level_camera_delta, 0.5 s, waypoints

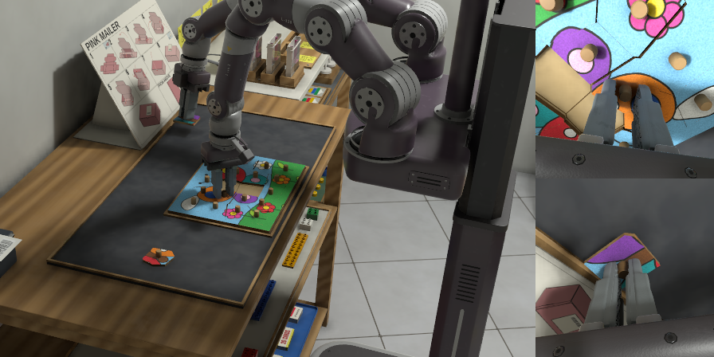R -170 979 1975, -12 98 -12, 66 -1 -75, 10. L -60 1010 1647, 0 100 0, -91 0 -42, 20. Base. Camera 1041, 2 51 86, 100 -4 0

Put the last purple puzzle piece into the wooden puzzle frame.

R532496451501558500490 L493475486500487500508 B500500500
